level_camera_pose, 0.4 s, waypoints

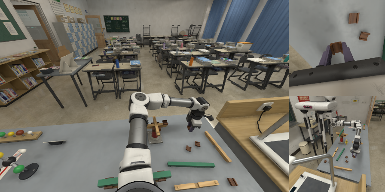R 323 585 415, 0 100 0, -9 0 -100, 29. Base. Camera 681, 0 59 81, 100 0 0
R581646354500600500491500400029 B500500500

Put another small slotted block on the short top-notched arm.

R550619352500600500500500400000
